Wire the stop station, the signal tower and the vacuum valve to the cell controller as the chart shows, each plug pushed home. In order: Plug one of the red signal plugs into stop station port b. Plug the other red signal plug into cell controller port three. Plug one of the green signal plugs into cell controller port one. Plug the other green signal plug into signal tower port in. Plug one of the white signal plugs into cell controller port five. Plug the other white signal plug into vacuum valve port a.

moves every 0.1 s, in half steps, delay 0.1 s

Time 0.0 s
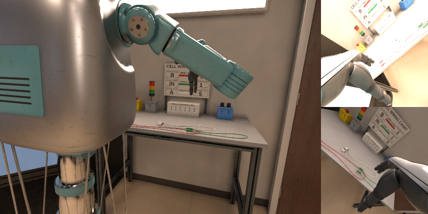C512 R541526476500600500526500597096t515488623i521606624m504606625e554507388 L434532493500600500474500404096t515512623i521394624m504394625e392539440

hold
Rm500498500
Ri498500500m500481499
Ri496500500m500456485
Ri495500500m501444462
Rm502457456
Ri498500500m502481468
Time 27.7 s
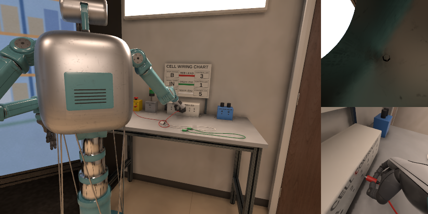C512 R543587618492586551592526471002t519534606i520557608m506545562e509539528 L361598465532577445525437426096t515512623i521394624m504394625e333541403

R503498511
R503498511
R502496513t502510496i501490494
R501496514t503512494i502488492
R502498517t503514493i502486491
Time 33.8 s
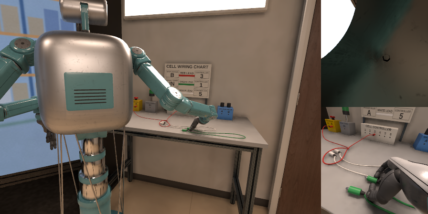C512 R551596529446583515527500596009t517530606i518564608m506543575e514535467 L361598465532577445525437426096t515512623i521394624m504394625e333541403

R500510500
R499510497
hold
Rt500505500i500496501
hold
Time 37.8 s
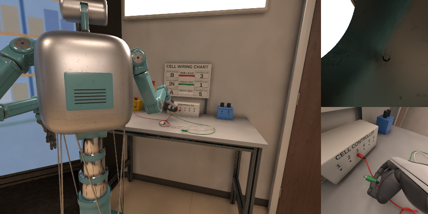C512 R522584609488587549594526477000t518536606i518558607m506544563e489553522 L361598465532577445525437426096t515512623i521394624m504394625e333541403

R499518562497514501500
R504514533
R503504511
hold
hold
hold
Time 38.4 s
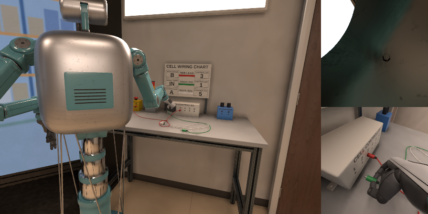C512 R522586617491587548592526471001t518536606i518558608m506544563e487550531 L361598465532577445525437426096t515512623i521394624m504394625e333541403

R500502500
R501502503
R503500511
R506500522500498500500
R506500525
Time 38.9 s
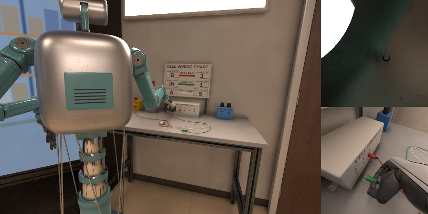C512 R523586620490587548592526472001t518536606i518558608m506544563e487549533 L361598465532577445525437426096t515512623i521394624m504394625e333541403

R506500522
R505500515
R504500514
R502500513
R503498511
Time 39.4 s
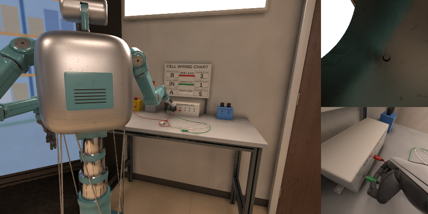C512 R524586624490587548593526472001t518536606i518558608m506544563e487546537 L361598465532577445525437426096t515512623i521394624m504394625e333541403

R502498513
R503498515
R502498517
R502498517
R503496518
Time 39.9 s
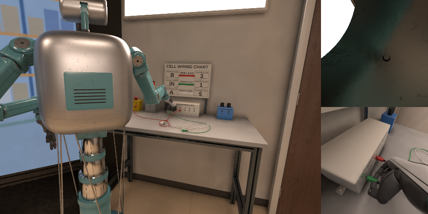C512 R524587625490587548592526472000t517536606i518558608m506544563e487545539 L361598465532577445525437426096t515512623i521394624m504394625e333541403

R502496520
R502498520
R502498517
hold
hold
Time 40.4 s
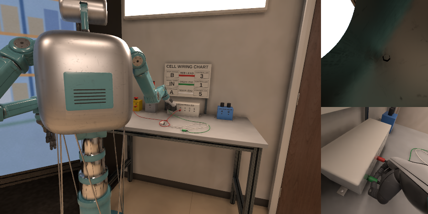C512 R525586627490587548592526472000t516536605i518558608m506544563e487544540 L361598465532577445525437426096t515512623i521394624m504394625e333541403

hold
R500500504
R499502497
R499502495
Rt502514491i503486491
R498502499t500505497i501495497
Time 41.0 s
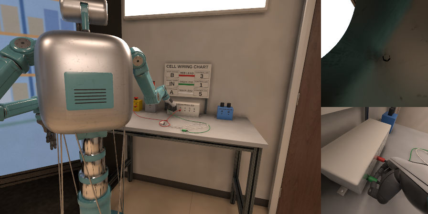C512 R524586626490587548593526472000t517536606i518558608m506544563e487545539 L361598465532577445525437426096t515512623i521394624m504394625e333541403

Rt499500500i500501500
R499500502t499499500
Rt499498500i499502500
R500502500t500497501i500502500
Rt499494500i499506500m500500502
Rt500493501i499506500m500499506
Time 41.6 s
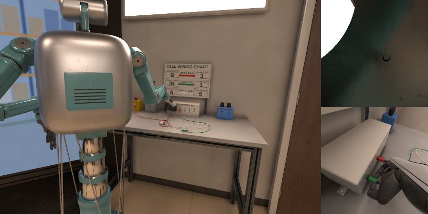C512 R524587626490587548593526472005t517532606i518562608m506544563e487545539 L361598465532577445525437426096t515512623i521394624m504394625e333541403

Rt500496500i499504500m500498507
Rt501499500i500501500m500499507
R501496498m500500506
R502476485
R504456465501498498500
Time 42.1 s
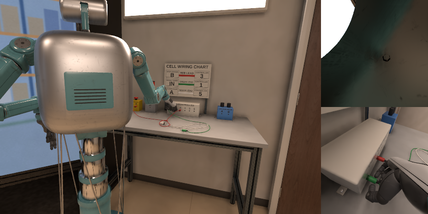C512 R524586626490587548593526472012t517528606i517566608m506543573e487545538 L361598465532577445525437426096t515512623i521394624m504394625e333541403

R508450435503490499500
R514458409503478499500e534536406
R523476393505464499500e546534377
R532490389507452495500
R536498387510446494500
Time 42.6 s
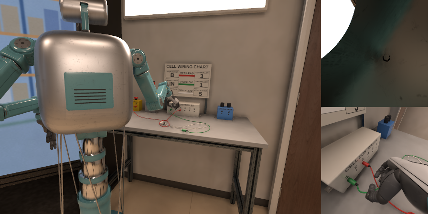C512 R528576605482586549596525491012t517528606i517566608m506543574e496553513 L361598465532577445525437426096t515512623i521394624m504394625e333541403

R536500387510444494500
R538500388509444496500
R537500389507444495500
R536500391509444496500
R536500391509444496500
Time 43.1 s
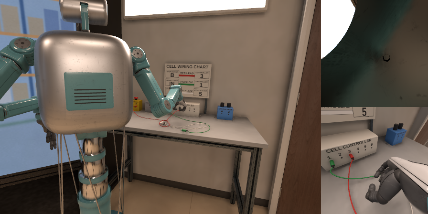C512 R537576576464583542589519541012t517528606i517566608m506543574e505547477 L361598465532577445525437426096t515512623i521394624m504394625e333541403

R536500391510446494500
R536502391510446494500
R536506391509446496500
R536510391509444496500
R533518392509444496500
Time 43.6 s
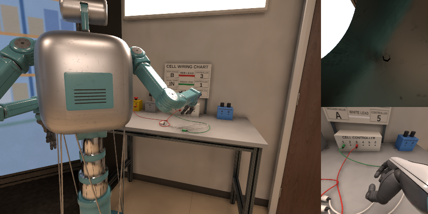C512 R546577547450582527560510579012t517528606i517566608m506543574e510533459 L361598465532577445525437426096t515512623i521394624m504394625e333541403

R531524395512444495500
R526530404509448496500
R518534418507454495500
R501540447504468498500
R486540476503482499500
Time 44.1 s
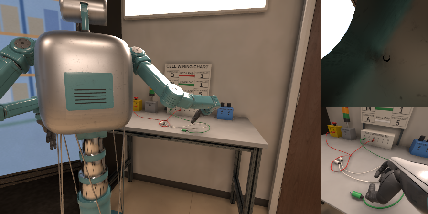C512 R553584522445583511521501598012t517528606i517566608m506543574e515530462 L361598465532577445525437426096t515512623i521394624m504394625e333541403

R486528492
hold
hold
hold
R480508502498506499500
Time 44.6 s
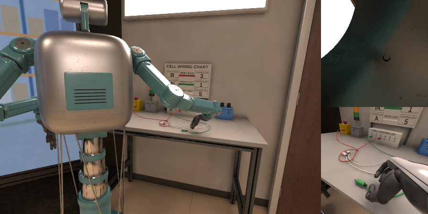C512 R550589520445583509516500599012t517528606i517566608m506543574e514532462 L361598465532577445525437426096t515512623i521394624m504394625e333541403

R463518504498512499500
R456528504500512500500
R465534505502510501500
R477536503
R490530501500502500500
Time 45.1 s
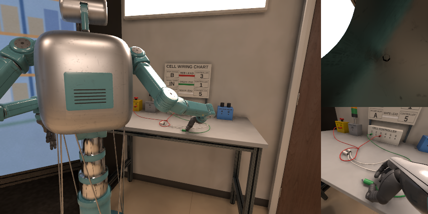C512 R542595521446583513524500597012t517528606i517566608m506543574e506537458 L361598465532577445525437426096t515512623i521394624m504394625e333541403

R497518501
hold
hold
R498506499t500502500i500498500
Rt500505500i500496500
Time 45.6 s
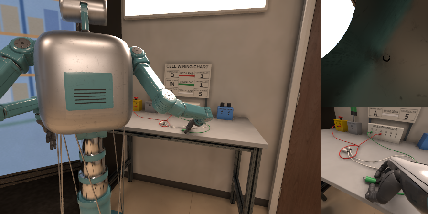C512 R542597521446583514525500597011t518528606i518566607m506543574e505537459 L361598465532577445525437426096t515512623i521394624m504394625e333541403

hold
Ri500496501
Ri500496501
Rt499502501i500496501
Ri500496501
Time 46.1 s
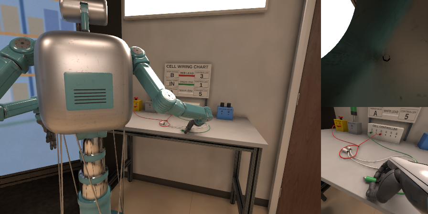C512 R542597521446583514525500597004t518532606i518561607m506543574e505537459 L361598465532577445525437426096t515512623i521394624m504394625e333541403

Rt500501499i501498499
Rt501509495i502491495m500500498
Rt501516490i503485490m500500497
Rt501518489i503483489m500500497
R500496500t501519490i503482490m500500497
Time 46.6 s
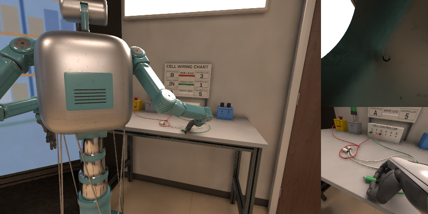C512 R542597521446583514525500597001t519534605i519558606m506543572e505537459 L361598465532577445525437426096t515512623i521394624m504394625e333541403

R500486500m500500497
R500474500t501517490i503483490m500500497
R500464500t501514492i502487492m500500497
R500458500t501510495i502491495m500500497
R500460500t501508495i501492495m500500497
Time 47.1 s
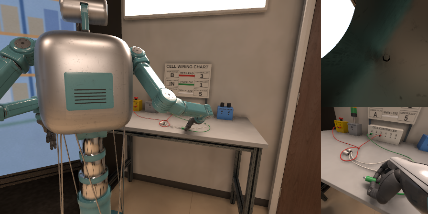C512 R542592521446583513525500597001t518534606i521558608m507543567e505535456 L361598465532577445525437426096t515512623i521394624m504394625e333541403

R501474498t501509495m500500497
R500490500
hold
Ri500492496m500501499
hold
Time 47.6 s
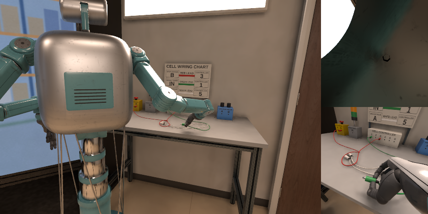C512 R542587521446583513525500597001t518534606i520557607m507543564e505534454 L361598465532577445525437426096t515512623i521394624m504394625e333541403

R492496514500506500500
R476492537499518502500
R457486563495530504500
R442480584494540506500t502510495m500501500
R435478596494546506500t502512493i502490494e452526495
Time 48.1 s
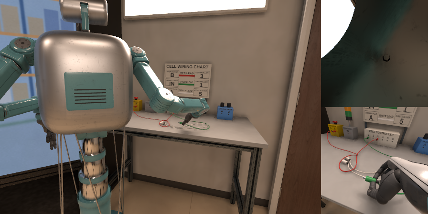C512 R535585531447582519539503592002t518534606i518557607m507544563e499536452 L361598465532577445525437426096t515512623i521394624m504394625e333541403

R429482602496548507500t502514492i503488493e450538510
R428486604496550507500t502516491i503486492e447550532
R428490604496550507500t502518489i503485490e448556549
R430492605494552506500t502520488i504483489e452558562
R430498605494552506500e464554574
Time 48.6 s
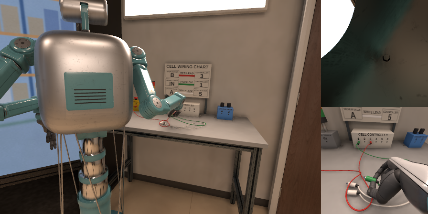C512 R517581558454581537573511567002t519535606i519558607m507545563e486549461 L361598465532577445525437426096t515512623i521394624m504394625e333541403

R430498605494552506500e476548585
R430500605494550506500e485542598
R430500608494552506500e492534613
R430500608494552506500e498526626
R429500607494552506500e500514639
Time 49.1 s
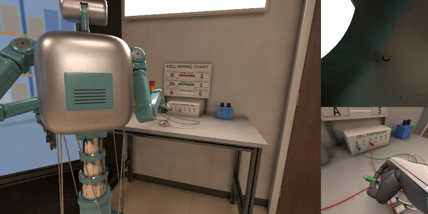C512 R499581586469581550594519527001t519535606i518557607m507545563e482559488 L361598465532577445525437426096t515512623i521394624m504394625e333541403

R430504605494550506500e493502647
R430506605494550506500e467492652
R429508607494550506500e446478652
R432508604494548506500e428466643
R442508600494542506500e420452629
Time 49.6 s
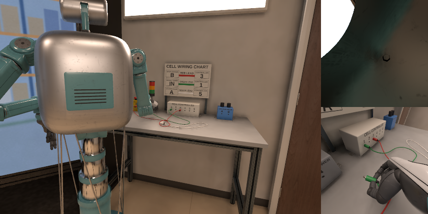C512 R481583614490583555596524482001t519535606i518558607m507545563e472555526 L361598465532577445525437426096t515512623i521394624m504394625e333541403

R457514586497530505500e434448605
R480518570498518503500e463454576
R497518545
R502510520
R501502505
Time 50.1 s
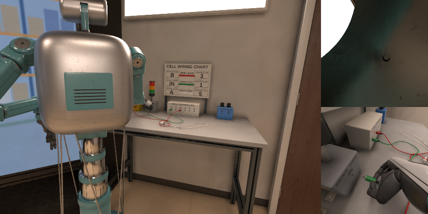C512 R474586631498584554589525463001t519535606i518558607m507545563e463546543 L361598465532577445525437426096t515512623i521394624m504394625e333541403

Rt502516490i503486491m500500499
Rt501511493i502489494m500501498
Rt501508496i502492496
R503502511503492499500
R506502522504486498500m500499501
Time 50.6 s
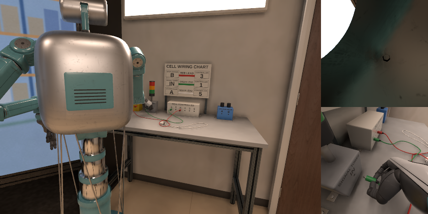C512 R474586632498584554590526464002t519534606i519558607m507546561e463546543 L361598465532577445525437426096t515512623i521394624m504394625e333541403

R507502520503490499500
R505500515
R503500511
R502500508
R503500511
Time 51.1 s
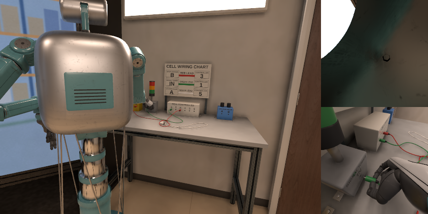C512 R476587636495583555592526470002t519534606i520558607m507545562e464544545 L361598465532577445525437426096t515512623i521394624m504394625e333541403

R503500511
R503498511
R503498511
R504496514t501510495
R503496515t502512494i501489494
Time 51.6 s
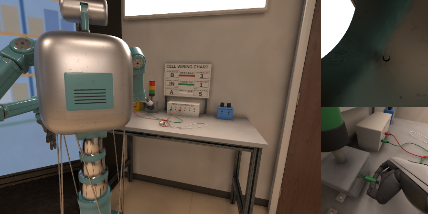C512 R476587638495583555592526470002t518534606i520558607m507545562e464542548 L361598465532577445525437426096t515512623i521394624m504394625e333541403

R503496515t502514493i501487493
R504496516t503516491i502486491
R505496519t503517490i502483489
R502496520t505519489i499481486
R502496517
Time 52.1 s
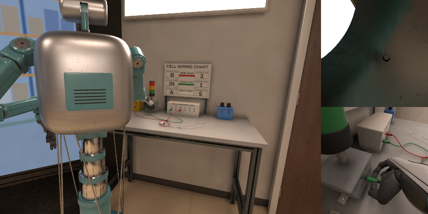C512 R477587640495583555592526469001t515535605i520558608m507545562e464540550 L361598465532577445525437426096t515512623i521394624m504394625e333541403

R504496516i504482488
hold
hold
hold
hold
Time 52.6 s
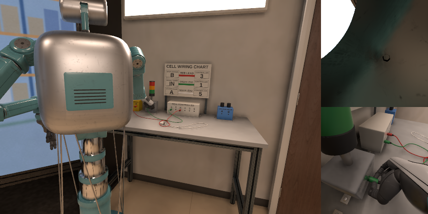C512 R477586641495583555592526469001t516535605i518558607m507545562e463540550 L361598465532577445525437426096t515512623i521394624m504394625e333541403

R501500503
R499502497
R499502497
Rt504514493i503486492
Rt501505498i501495498
R499498497t499500500i500501500
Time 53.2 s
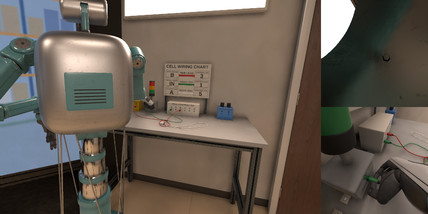C512 R477586641495583556592526470001t517535605i518558607m507545562e464540550 L361598465532577445525437426096t515512623i521394624m504394625e333541403

R501480482t500499500
R502460462500498500500t500498500i500502499
R509450433501488498500t500497500i500502500
R516456410502476497500t500494500i499506500m500499504
R529474399503462495500t500495501m500498507e573558387
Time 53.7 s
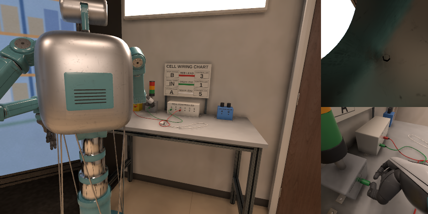C512 R478579631492583556593525475005t517532606i518561607m507545562e469550537 L361598465532577445525437426096t515512623i521394624m504394625e333541403

R541490399506452494500i499504500m500498508e594546374
R547498400507446492500m500500506
R546498402507444492500t501500500m500501505
R545498403507444492500
R545500403507444492500e600466359
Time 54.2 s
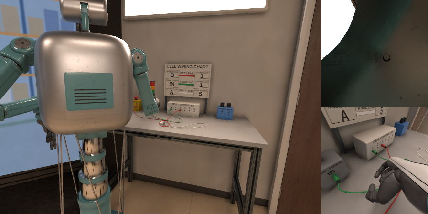C512 R488576605473581552596520519011t517528606i517566608m507544572e493556503 L361598465532577445525437426096t515512623i521394624m504394625e333541403

R545500403507444492500m500500501e599444361
R544500405506444494500e592422366
R542500404506444494500e584404375
R544500405506444494500e581382390
R542506404506444494500e569372406
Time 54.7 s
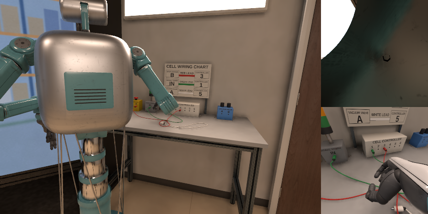C512 R498576580455581538575511565011t518528606i517566608m507544574e517535470 L361598465532577445525437426096t515512623i521394624m504394625e333541403

R543510407506446494500e556370431
R536514422506456494500e541392457
R531514439505466496500e522428471
R526516448504470498500e498472476
R525520445504468498500e480500470
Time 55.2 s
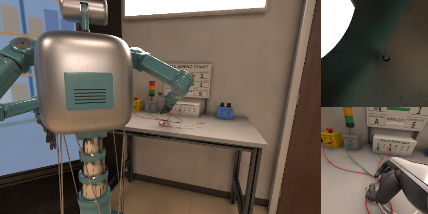C512 R507579559447582522545505589011t518528606i517566608m507544574e525512458 L361598465532577445525437426096t515512623i521394624m504394625e333541403

R524526440505464496500e465524468
R517530443505464496500e455544474
R499536462504472498500e455554485
R485538482503484499500e463550497
R487524495e478530499
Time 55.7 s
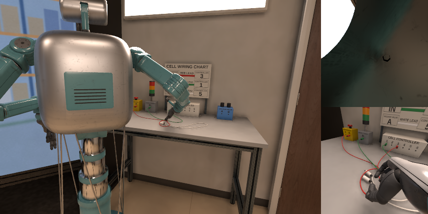C512 R511587546445583511520500598011t518528606i517566608m507544574e515523453 L361598465532577445525437426096t515512623i521394624m504394625e333541403

R495508497
hold
R500500500
hold
R498502499499502497500
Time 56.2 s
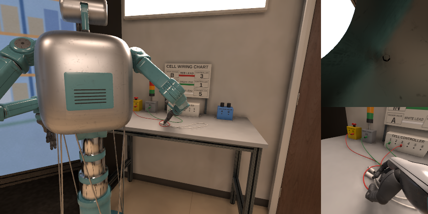C512 R510589546445583510518500598011t518528606i517566608m507544574e514524453 L361598465532577445525437426096t515512623i521394624m504394625e333541403

R494504494498506492500e488500488
R491506492497510489500e482500483
R488504493497512489500
R488506493496512491500
R488510493497512489500
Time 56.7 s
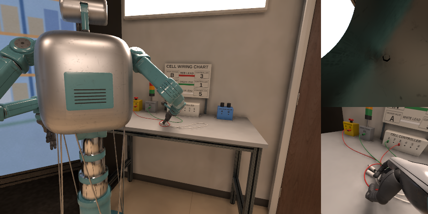C512 R508590544453587512526501596011t518528606i517566608m507544574e511523449 L361598465532577445525437426096t515512623i521394624m504394625e333541403

R490520494498510492500
R493532496500506496500
R497536498
R498530499
R500518500
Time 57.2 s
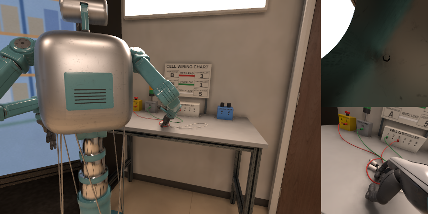C512 R506597543457589514531500595011t518528606i517566608m507544574e507526449 L361598465532577445525437426096t515512623i521394624m504394625e333541403

R500508500
R500508500498502499500
Rt499504501i500496501
hold
Ri500496501
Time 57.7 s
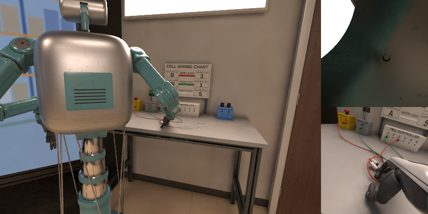C512 R506597544457589515532499595008t518531606i518564608m507544574e507527449 L361598465532577445525437426096t515512623i521394624m504394625e333541403

R499508497t500503500i501495500
Ri501495500
Rt499502500i500495500
Rt499502500i500495500
Rt499502500i500495500
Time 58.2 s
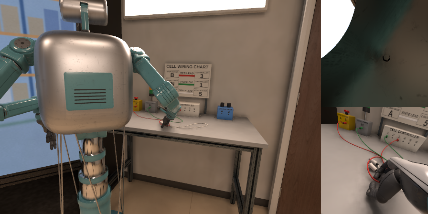C512 R506597544458589515532499595002t518534606i518558608m507544574e507527449 L361598465532577445525437426096t515512623i521394624m504394625e333541403

Rt499503500
Ri500496500
Rt499503500i500496500
Ri501496500
Rt500503501i501496500
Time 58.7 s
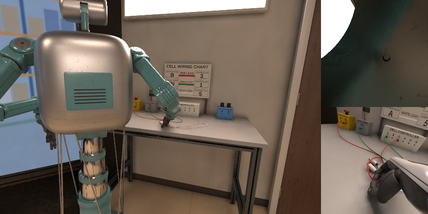C512 R506597544458589515532499595000t518537606i519554608m507544574e507527449 L361598465532577445525437426096t515512623i521394624m504394625e333541403

Rt500503500i500501500
Rt499504500i499501500
Rt500504498i501495498
Rt501511494i502487493m500500497
Rt502517488i504481487
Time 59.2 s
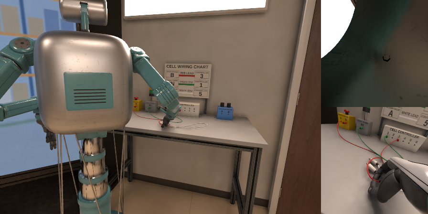C512 R506597543457589515532500595000t519539606i520553607m507544573e506527449 L361598465532577445525437426096t515512623i521394624m504394625e333541403

Rt502519487i503481486m500500497
Rm500500497
Ri504483489m500500497
Rt502517489i503484489m500500497
Rm500500497
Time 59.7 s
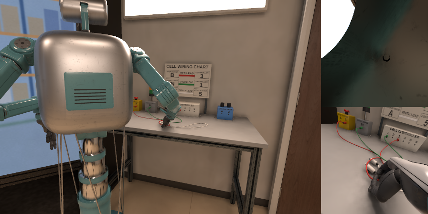C512 R506598544457589515532499595000t519541604i520550606m507544568e506527449 L361598465532577445525437426096t515512623i521394624m504394625e333541403

R499502497m500500497
R500480500m500500497
R499452509m500500497
R490436529499504502500t502517489i503484489
R476438549500510500500t501513492i502488492m500501498
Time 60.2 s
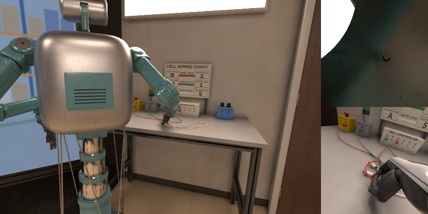C512 R506590546457589515533500595000t518541605i520550606m507544564e507525448 L361598465532577445525437426096t515512623i521394624m504394625e333541403

R464458565500520500500t501509495i502491495m500501498
R456478572500526500500t501510494i502490494
R454494571500530500500t501513493i502488493e442582547
R456500564500532500500t502515491i503487491e450568550
R460504557500534500500t502517489i503485489e456556548
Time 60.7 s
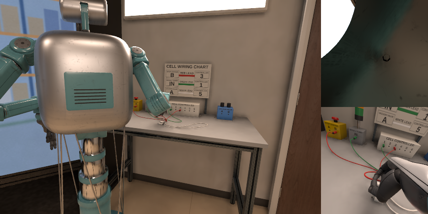C512 R495584563461589524553501585000t518541605i520550606m507545562e496543458 L361598465532577445525437426096t515512623i521394624m504394625e333541403

R459506555500534500500t503519487i504483487e457550549
R458510552500534500500m500500501e458544552
R461512551501534498500e461540556
R461514551501532498500i504483488e464536558
R460516549500532500500e465532560
